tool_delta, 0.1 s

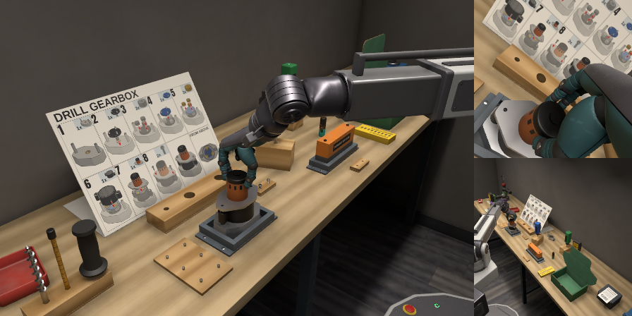R -4 439 720, 1 100 0, -74 1 67, 42, tips 15 18 122, 24 75 123, 6 74 123, -8 28 64, -17 31 57. Base. Camera 575, 0 48 88, 100 1 0

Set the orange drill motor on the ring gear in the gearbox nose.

R500500500500500500503t500498500i499502500m500502500r499500500l501500501 B500500500
